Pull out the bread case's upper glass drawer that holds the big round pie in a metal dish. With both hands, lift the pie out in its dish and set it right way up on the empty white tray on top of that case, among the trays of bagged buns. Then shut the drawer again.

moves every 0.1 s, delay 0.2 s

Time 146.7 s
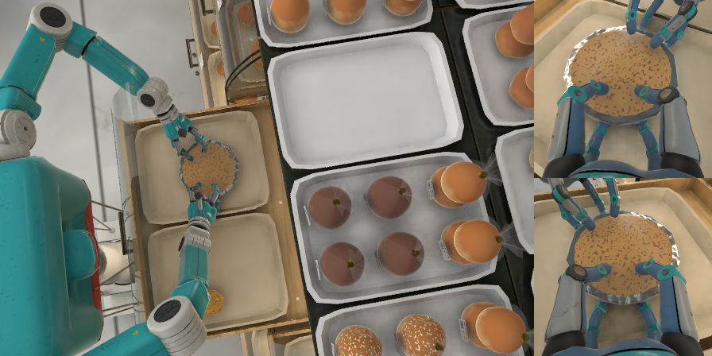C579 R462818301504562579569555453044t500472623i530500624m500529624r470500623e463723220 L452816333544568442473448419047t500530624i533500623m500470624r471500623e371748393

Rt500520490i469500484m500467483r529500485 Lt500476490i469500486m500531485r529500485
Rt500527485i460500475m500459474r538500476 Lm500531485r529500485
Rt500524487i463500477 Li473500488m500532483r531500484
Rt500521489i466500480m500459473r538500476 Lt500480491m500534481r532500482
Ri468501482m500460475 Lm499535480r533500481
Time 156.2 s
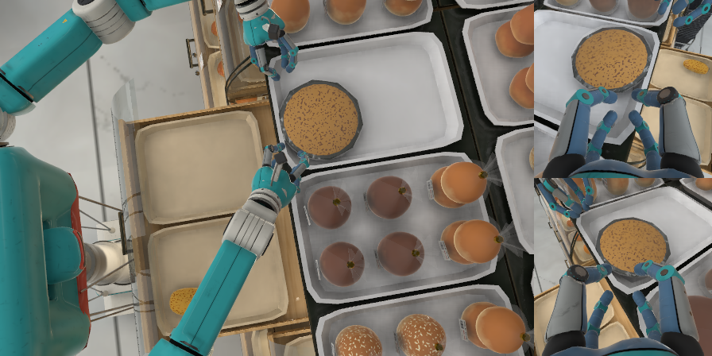C579 R512708299535561571550552431044t500471623i529500623m500529623r471500623e457653199 L508709352542568440462453420043t500529623i527500623m500473622r473500622e416700382

R468489481499505501500 L464488502
R479493487499503501500 L476492501500498500500
R491497494500502501500 L490496500
R498499498500501500500
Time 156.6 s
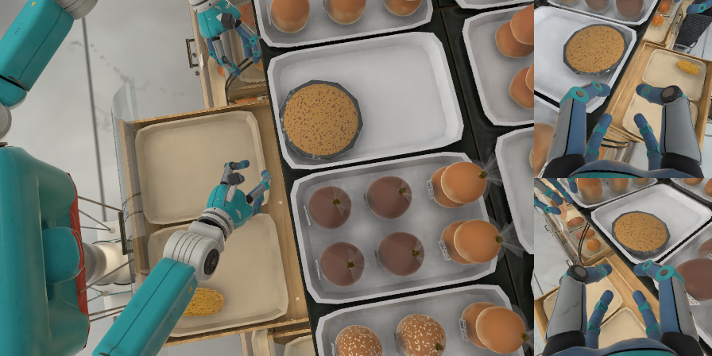C579 R497703289541561567543552426044t500471623i529500623m500529623r472500623e440635199 L490704353546568443467453418050t500532623i531500623m500469623r468500623e401699390

hold
hold
R498498500
L498498499
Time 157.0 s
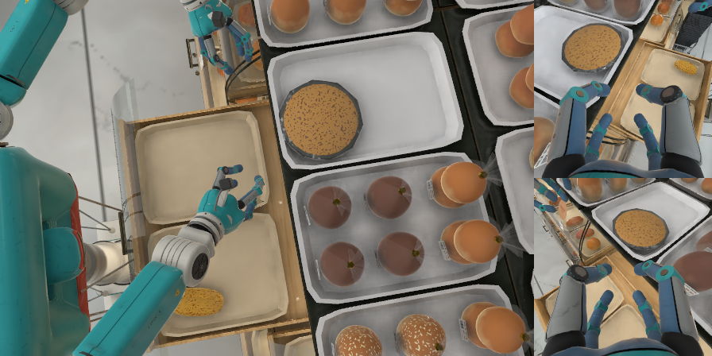C579 R496703288542561567542552426044t500471623i529500623m500529623r472500623e438633200 L489703353546568443468453418050t500532623i531500623m500468623r468500623e400699391

L498502500499500501500t500492500i492500500m500508500r508500500
L496509503499499501500t500488500i487500500m500512500r512500500
L493520507498498501500t500488500i487500500m500512500r512500500
L488533511497496501500t500488500i487500500m500513500r513500500
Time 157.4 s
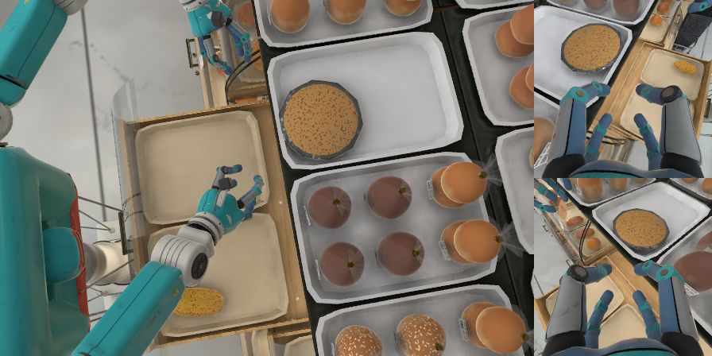C579 R496703288542561567542552426044t500471623i529500623m500529623r472500623e438633200 L489704353546568443469452418043t500528623i528500624m500471623r471500623e399700391

L483542513495495502500t500494497i490500496m500509496r509500496
L479546515494494502500t500498500i496500500m500503500r503500500
L476547514494493502500t500496499i494500498m500506498r506500498
L473547513493493503500t500487494i482500490m500518491r517500491
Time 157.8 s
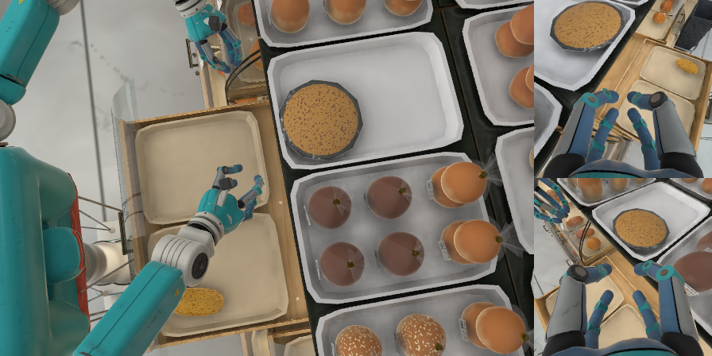C579 R496703288542561567542552426044t500471623i529500623m500529623r472500623e438633200 L484720358548566442475447419017t500515622i514500622m500485622r485500622e387706395

L471544513493492504500t500499500i499500500m500501500r501500500
L468543513492492504500t500493497i489500494m500510495r510500495
L466542511492491504500t500504503i507500503m500495503r494500504
L464541511492491504500t500498500i497500499m500504499r502500500
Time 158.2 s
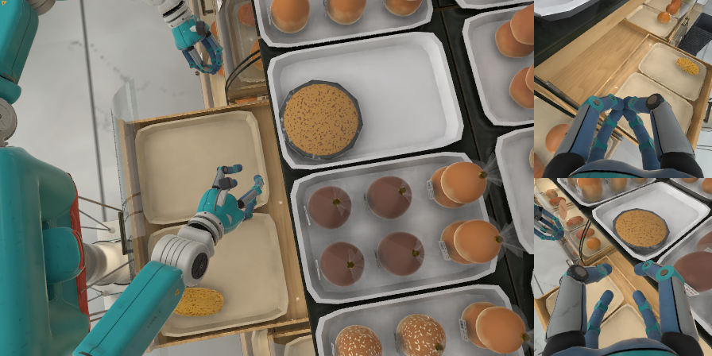C579 R496703288542561567542552426044t500471623i529500623m500529623r472500623e438633200 L472740364552562441487438423006t500510621i508500620m500491620r491500620e370711397

L462539510491491504500t500504502i507500503m500495503r494500503
L460539509491490505500r496500502
L459538508491490505500
L458537507490490504500
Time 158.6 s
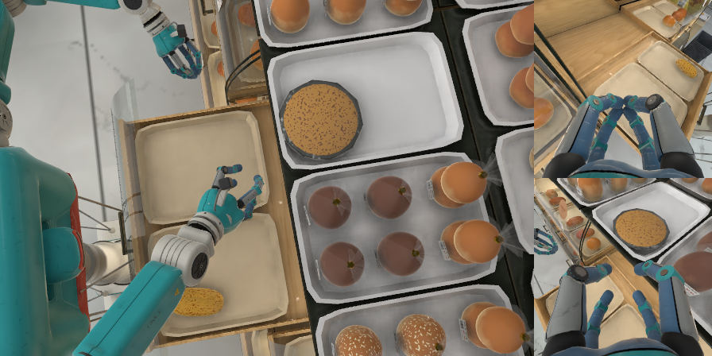C579 R496703288542561567542552426044t500471623i529500623m500529623r472500623e438633200 L457758369556558441501428431008t500511622i509500621m500490622r490500621e353714396

L457536506490489505500
L456535505490489505500
L455534504490489505500e464512484
L455533503490489505500
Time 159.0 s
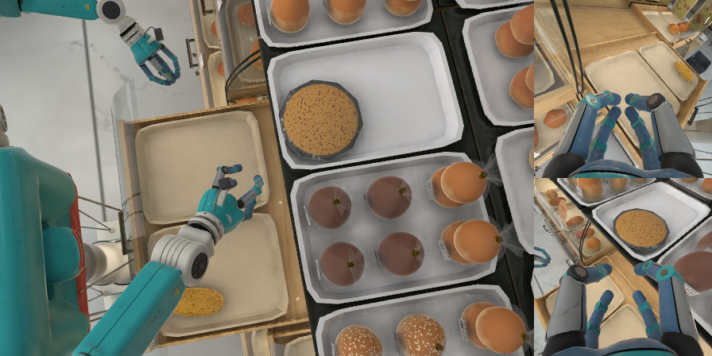C579 R496703288542561567542552426044t500471623i529500623m500529623r472500623e438633200 L439775372562553442517419444013t500513623i513500623m500487623r487500623e337720390

L455532502489488505500
L454531500489488505500
L453530498489488505500
L453530496489488505500
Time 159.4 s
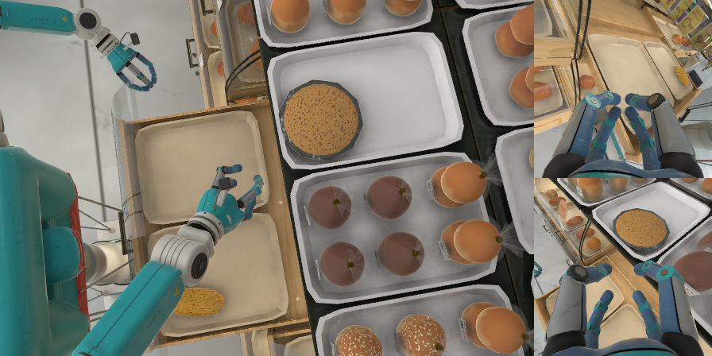C579 R496703288542561567542552426044t500471623i529500623m500529623r472500623e438634200 L419789373568549445532413462013t500513623i513500623m500487623r487500623e322726381

L453530494489488506500
L454528491489488506500
L455528486488488506500e478507474
L458527480488487505500e480507473
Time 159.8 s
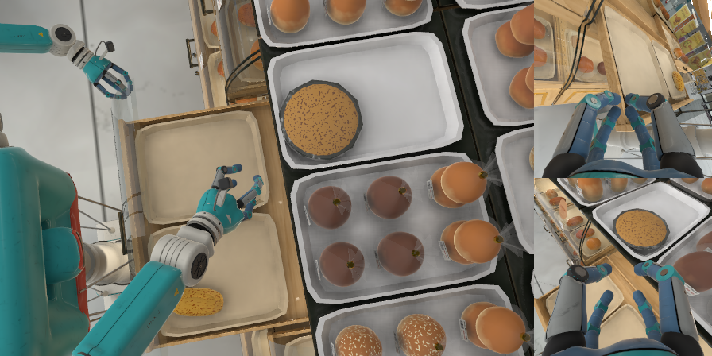C579 R496703288542561567542552426044t500471623i529500623m500529623r472500623e438633200 L399803372574546451544412483013t500513623i513500623m500487623r487500623e310731370

L465524472488487505500e481508471
L476519464488487506500
L489514459489488506500
L504508459490489505500
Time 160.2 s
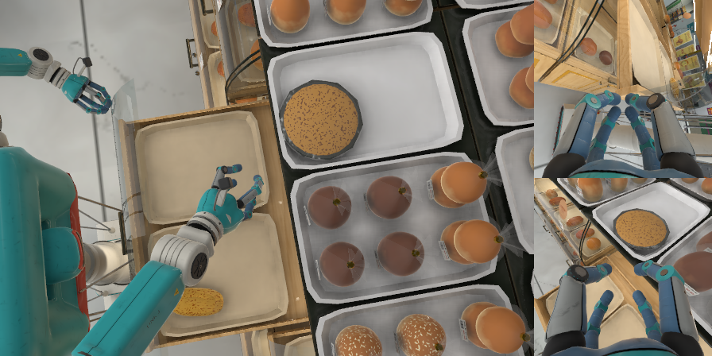C579 R496703288542561567542552426044t500471623i529500623m500529623r472500623e438633200 L383814362579544457552415509013t500513623i513500623m500487623r487500623e302734357

L514504464492491504500
L519502472495494502500
L518502481497497501500
L513502490
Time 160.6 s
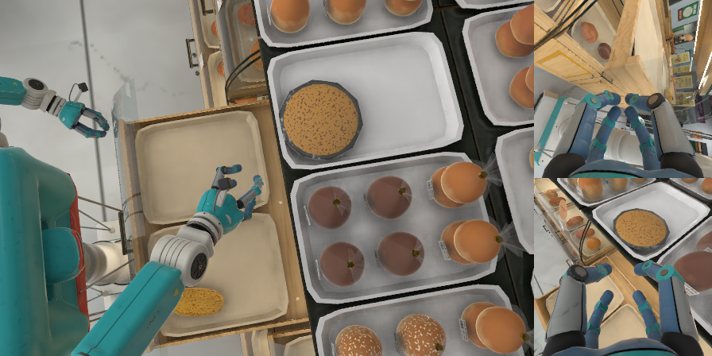C579 R496703288542561567542552426044t500471623i529500623m500529623r472500623e438633200 L385818345582544464555421528013t500513623i513500623m500487623r487500623e299737350

L507501496
hold
L501499499
hold
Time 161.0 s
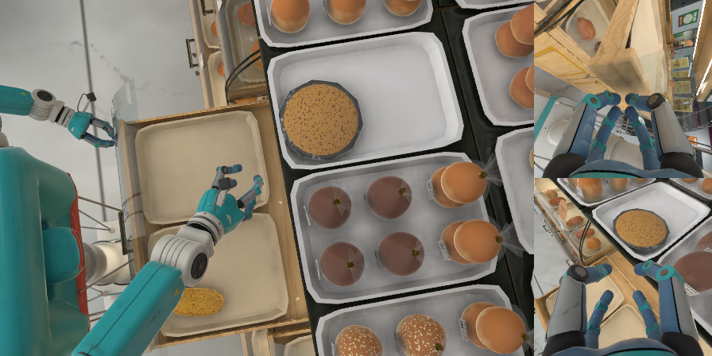C579 R496703288542561567542552426044t500471623i529500623m500529623r472500623e438633200 L390819341583544464555422531013t500513623i513500623m500487623r487500623e300739350

hold
hold
L503499501
L507499501
L515500502
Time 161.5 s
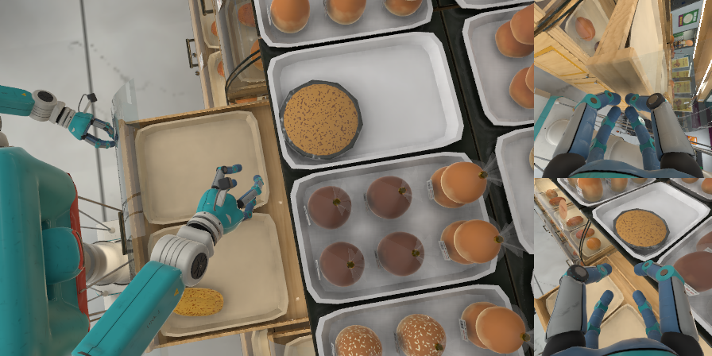C579 R496703288542561567542552426044t500471623i529500623m500529623r472500623e438633200 L390819341583544464555422531013t500513623i513500623m500487623r487500623e301740350

L523500503
L532500505
L543499507t500505503i501500501
L549499508t500506504
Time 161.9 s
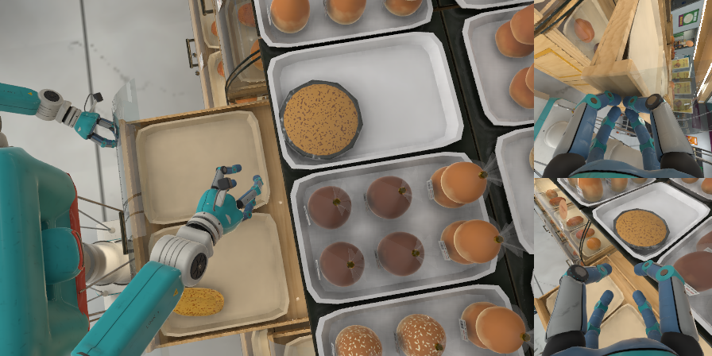C579 R495702288542561567542552426044t500471623i529500623m500529623r472500623e438633200 L397820342582544464555422531009t500509620i512500622m500487623r487500623e306743355

L550499508t500507504i502500502
L550499508t500508504
L549499508t500509504
L549498508t500509504
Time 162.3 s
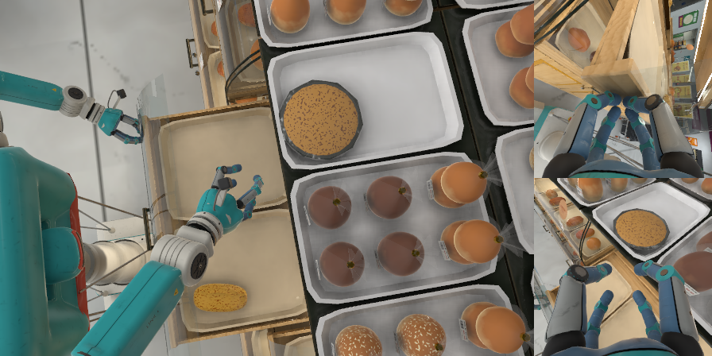C579 R496703288542561567542552426044t500471623i529500623m500529623r472500623e438633200 L416820346582544464555422531009t500509621i513500623m500487623r487500623e319749364

L550498508t500509504
L550498508t500510504i500500499
L549498508
L549498508t500510504
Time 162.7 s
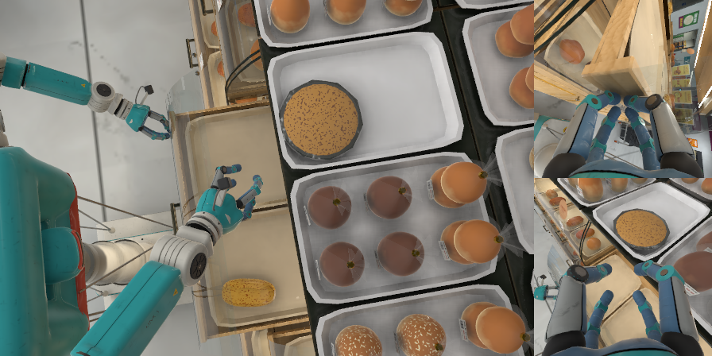C579 R496703288542561567542552426044t500471623i529500623m500529623r472500623e438633200 L436820349582544464555422531011t500511622i514500624m500487623r487500623e336753372

L550498509t500510504
L549498508t500510504
L547498508t500510504
L539498506
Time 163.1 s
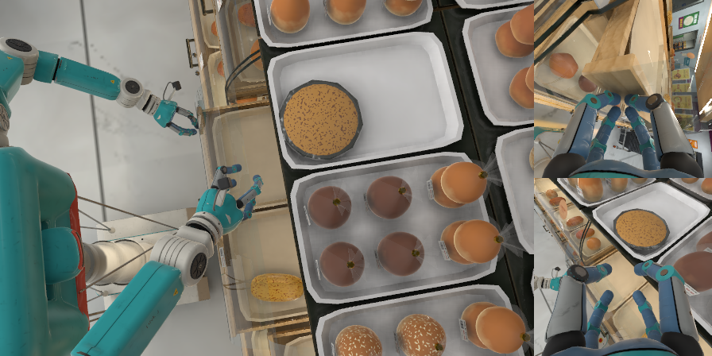C579 R496703288542561567542552426044t500471623i529500623m500529623r472500623e438633200 L456820353582544464555422530012t500512623i513500623m500487623r487500623e355756376

L529497505
L520498503
L513498502
L510498502t500504501
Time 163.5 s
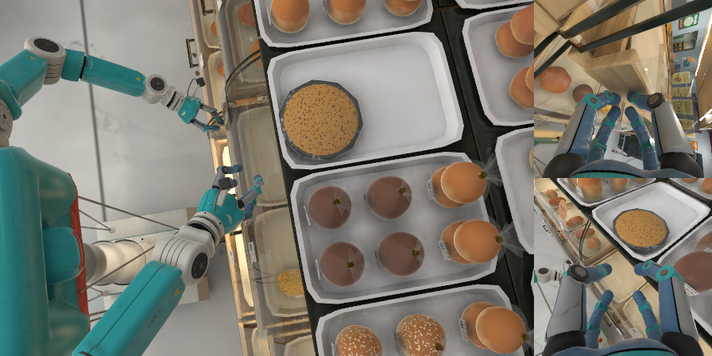C579 R496703288542561567542552426044t500471623i529500623m500529623r472500623e438633200 L471820355583544465555422531017t500517625i513500623m500487623r487500623e367757376

L510499502t500503500
L509499501500500500500t500502500
L507499501
Lt500504502
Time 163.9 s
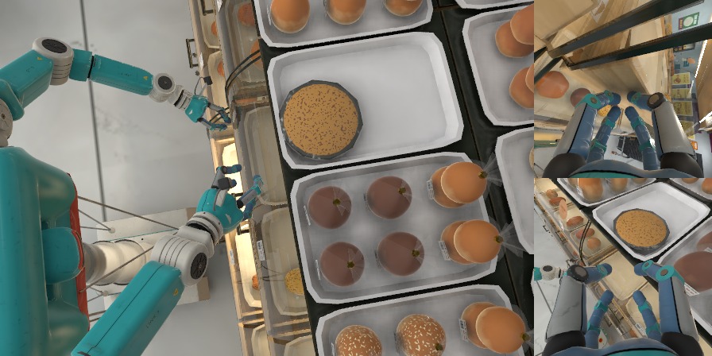C579 R496703288542561567542552426044t500471623i529500623m500529623r472500623e438633200 L475819356583544464555422530014t500515623i513500623m500487623r487500623e371757375

Lt500506503
Lt500506504
Lt500507504
L502500501t500513504i505500500m500495500r495500500
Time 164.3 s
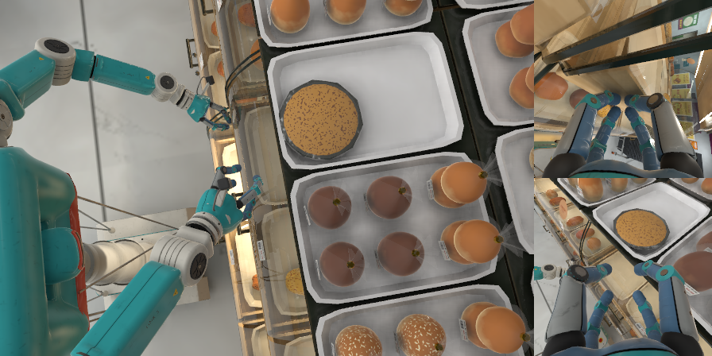C579 R496703288542561567542552426044t500471623i529500623m500529623r472500623e438633200 L476819356582544464555422530011t500511622i513500623m500487623r487500623e371757375

L498497501t500525503i513500500m500486500r486500500
L493494502t500531501i519500500m500481500r481500500
L485487504t500534500
L477482505t500529499
L470479505t500520499
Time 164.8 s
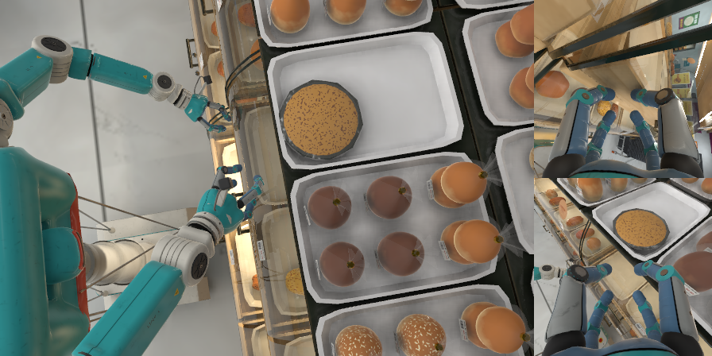C579 R496703288542561567542552426044t500471623i529500623m500529623r472500623e438633200 L472817357582544464555422531049t500533623i529500623m500471623r472500623e367755378

L466479504t500494500
L468479504t500485501
L471482503t500484501
L479487502
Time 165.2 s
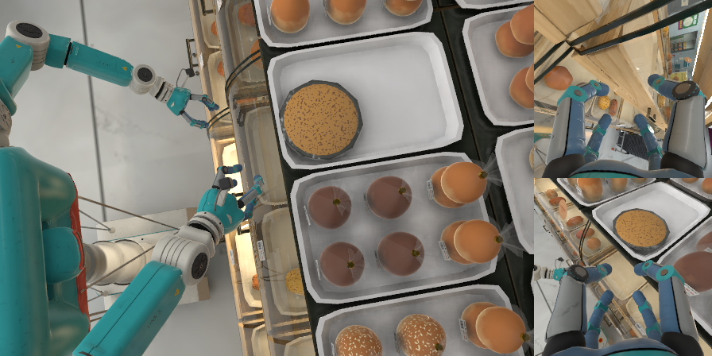C579 R496703288542561567542552426044t500471623i529500623m500529623r472500623e438633200 L459809359582544465555422530062t500542623i533500623m500467623r467500623e354747383

L486491501t500496500e488491503
L493495501
L498498500
hold
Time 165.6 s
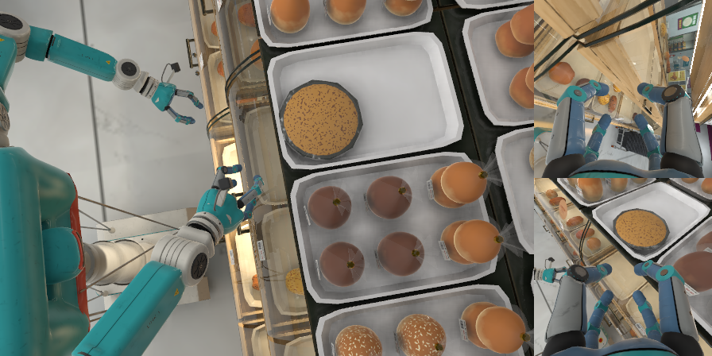C579 R496703288542561567542552426044t500471623i529500623m500529623r472500623e438633200 L453805360582544465555422530053t500534623i533500623m500467623r467500623e348742384

hold
hold
hold
hold
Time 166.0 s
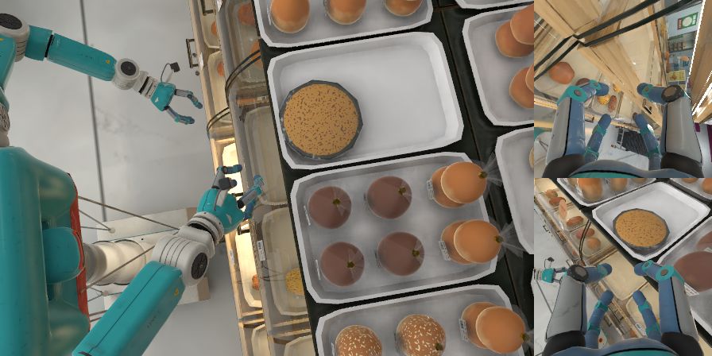C579 R496703288542561567542552426044t500471623i529500623m500529623r472500623e438633200 L453805359582544464555422531053t500533623i533500623m500467623r467500623e348742384

hold
hold
hold
hold
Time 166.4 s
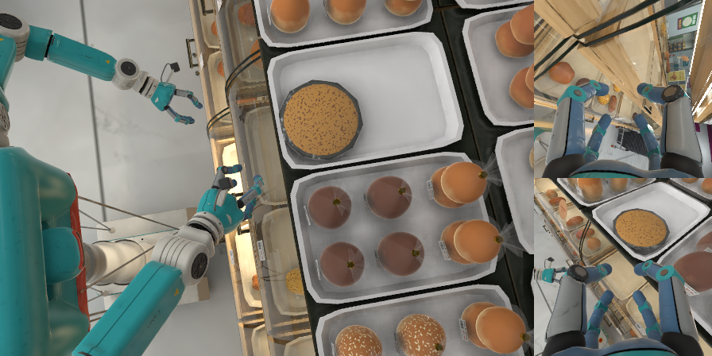C579 R496703288542561567542552426044t500471623i529500623m500529623r472500623e438633200 L453805359582544464555422531053t500533623i533500623m500467623r467500623e348742384

done
